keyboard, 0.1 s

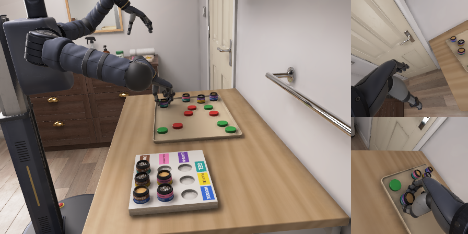R -82 438 1245, 0 100 0, 86 0 52, 33, tips 15 24 124, 24 72 126, 6 72 125, -10 40 65, -21 39 59. L -197 148 1549, 0 100 0, -95 0 -32, 96, tips 15 12 123, 21 -106 124, 4 -106 125, -13 -107 122, -28 -104 102. Base. Camera 467, -2 38 92, 100 6 0

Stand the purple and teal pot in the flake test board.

R> r3 x17 thumb 1 3 -2 index 0 -2 -1 middle 0 -2 -2 ring 0 0 -1
